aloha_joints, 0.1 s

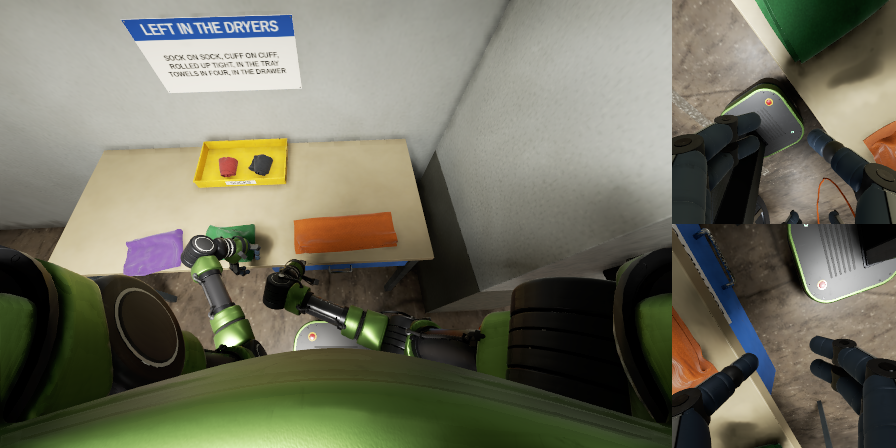R joints -68 4 84 -43 -84 -94, 313 130 903, 6 -1 -100, -96 27 -6, 46, tips 0 -32 145, 12 31 146, -12 31 146. L joints 33 -12 103 41 -85 110, 373 311 918, -8 -12 -99, 78 -62 2, 42, tips 0 30 146, 12 -29 146, -12 -29 146. Torso joints 798. Base. Head 0 63. Camera 94 -5 1784, 45 0 -89, 0 -100 0
[0.576, -0.207, 1.803, 0.721, -1.487, 1.923, 0.33, 0.000, 0.030, 0.146, 0.012, -0.029, 0.146, -0.012, -0.029, 0.146, -1.189, 0.069, 1.473, -0.759, -1.472, -1.633, 0.36, 0.000, -0.032, 0.145, 0.012, 0.031, 0.146, -0.012, 0.031, 0.146, 0.798, 0.000, 0.000, 0.000, 0.000, 1.100]

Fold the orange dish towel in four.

[0.577, -0.205, 1.801, 0.722, -1.488, 1.923, 0.33, 0.000, 0.030, 0.145, 0.012, -0.029, 0.146, -0.012, -0.029, 0.146, -1.188, 0.071, 1.470, -0.759, -1.472, -1.633, 0.36, 0.000, -0.032, 0.145, 0.012, 0.031, 0.146, -0.012, 0.031, 0.146, 0.798, 0.001, 0.028, -0.067, 0.001, 1.099]
